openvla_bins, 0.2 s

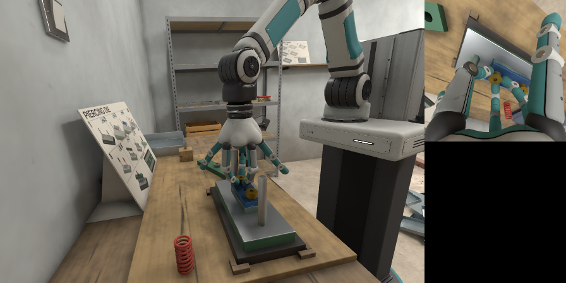R 71 88 475, 6 96 26, -24 27 -93, 21, tips 0 -18 145, 105 -34 136, 11 15 146, -11 15 146, -107 -35 134. Base. Camera 1112, -6 -96 -26

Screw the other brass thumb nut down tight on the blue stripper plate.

128 128 128 128 128 128 10 128 128 128 126 129 130 128 128 128 128 128 128 132 129 131 128 128 128
